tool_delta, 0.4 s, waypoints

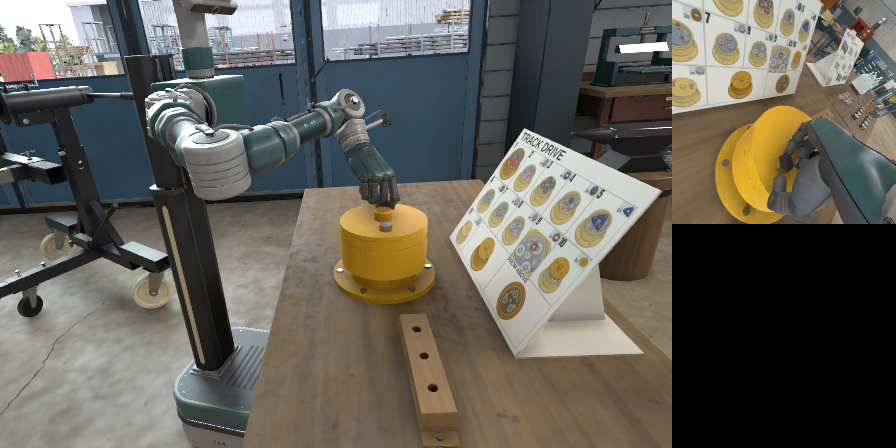R 72 321 801, -1 100 -1, 52 0 -86, 17, tips 17 25 107, 17 69 108, 6 44 73, -9 40 63, -22 40 56. Base. Camera 453, -2 40 92, 100 6 0

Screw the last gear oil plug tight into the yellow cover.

R500503501500501413501t500500500i500499500m500500501r499501503l500499503 B500500500
